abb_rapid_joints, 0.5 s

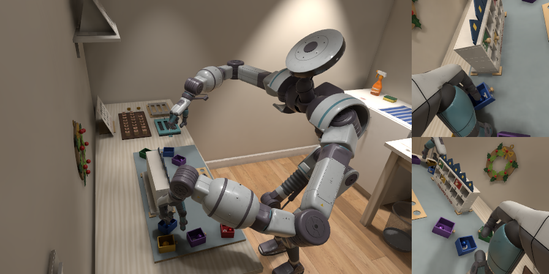R joints 95 81 -67 122 76 -46 13, 659 -330 152, 12 7 -99, 85 50 14, 18, tips 24 32 133, 25 85 135, 9 55 92. L joints 84 39 -40 88 66 -89 -22, 807 255 67, -12 22 -97, -58 77 25, 37, tips 22 -18 153, 22 -97 154, 9 -54 93. Torso joints 386. Base. Camera 972 1013 909, -29 -81 -51, -95 31 5
T_ROB_R: MoveAbsJ [95.3,81.2,-66.6,122.1,76.4,-46.0,13.3], vmax, fine, tool0;
T_ROB_R: g_MoveTo 17.8;
T_ROB_R: Set_thumb [23.9,31.6,133.5];
T_ROB_R: Set_index [25.3,84.9,135.4];
T_ROB_R: Set_middle [8.7,54.7,92.4];
T_ROB_L: MoveAbsJ [83.8,39.2,-40.5,87.7,66.2,-88.6,-22.1], vmax, fine, tool0;
T_ROB_L: g_MoveTo 36.6;
T_ROB_L: Set_thumb [21.6,-18.4,153.0];
T_ROB_L: Set_index [21.8,-96.7,154.5];
T_ROB_L: Set_middle [8.5,-54.1,92.8];
Set_torso [386.5];
Set_base [0.0,0.0,0.0];

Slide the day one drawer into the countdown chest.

T_ROB_R: g_MoveTo 17.7;
T_ROB_R: Set_thumb [23.9,31.8,133.4];
T_ROB_R: Set_index [25.9,84.6,134.7];
T_ROB_R: Set_middle [8.7,54.7,92.5];
T_ROB_L: MoveAbsJ [84.3,38.0,-41.0,87.2,65.3,-88.6,-21.5], vmax, fine, tool0;
T_ROB_L: g_MoveTo 36.9;
T_ROB_L: Set_thumb [21.7,-18.8,153.0];
T_ROB_L: Set_index [21.7,-97.4,154.6];
T_ROB_L: Set_middle [8.5,-54.7,92.4];
Set_base [0.0,0.1,0.0];
